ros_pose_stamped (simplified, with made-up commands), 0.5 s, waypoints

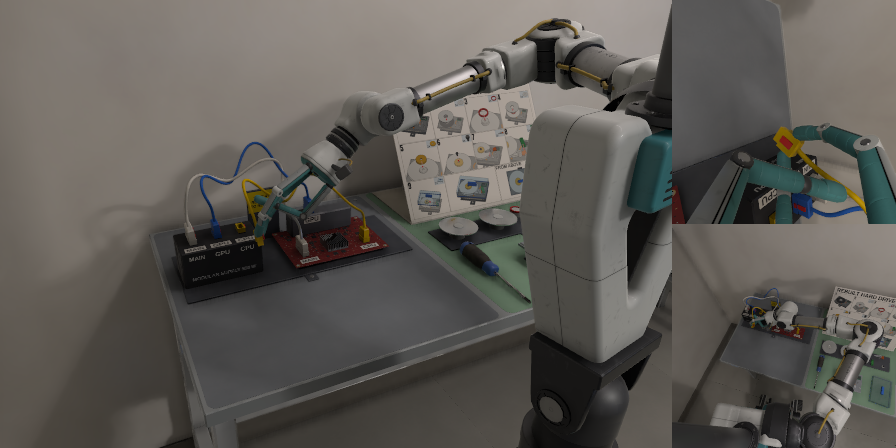R 543 163 139, 2 75 -66, 67 47 57, 46, tips 0 53 154, 15 9 201, -15 9 201. Base. Camera -228 540 607, 73 -50 -47, -57 -82 1
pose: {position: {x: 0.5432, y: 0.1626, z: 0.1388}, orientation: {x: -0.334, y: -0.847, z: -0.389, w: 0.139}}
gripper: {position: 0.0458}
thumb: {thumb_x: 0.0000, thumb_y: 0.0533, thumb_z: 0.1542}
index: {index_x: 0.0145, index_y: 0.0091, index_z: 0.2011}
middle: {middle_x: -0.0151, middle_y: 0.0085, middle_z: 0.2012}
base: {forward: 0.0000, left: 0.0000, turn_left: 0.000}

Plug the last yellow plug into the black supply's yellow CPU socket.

pose: {position: {x: 0.6307, y: 0.1403, z: 0.1427}, orientation: {x: -0.077, y: -0.883, z: -0.462, w: -0.040}}
gripper: {position: 0.0303}
thumb: {thumb_x: 0.0000, thumb_y: 0.0527, thumb_z: 0.1543}
index: {index_x: -0.0007, index_y: 0.0072, index_z: 0.1969}
middle: {middle_x: 0.0002, middle_y: 0.0069, middle_z: 0.1970}
base: {forward: 0.0000, left: 0.0001, turn_left: 0.000}
